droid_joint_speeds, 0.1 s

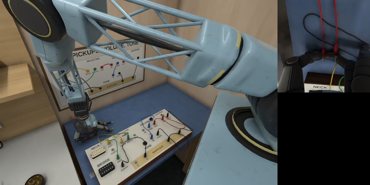R joints -20 71 -21 96 56 24 67, 706 45 3, 0 0 -100, -30 -95 0, 3, tips 0 -15 157, 30 120 161, 0 10 158, -30 121 160. Torso joints 778. Base. Camera 182 341 724, 44 -68 -59, -84 -55 2

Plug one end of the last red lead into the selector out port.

[0.00, 0.00, 0.00, 0.00, 0.00, 0.00, 0.00, 1.00, 0.000, 0.000, 0.000, 0.000, -0.024, 0.017, 0.000, 0.000, 0.000, 0.000, -0.024, 0.017, 0.000, 0.000, 0.000, 0.00]
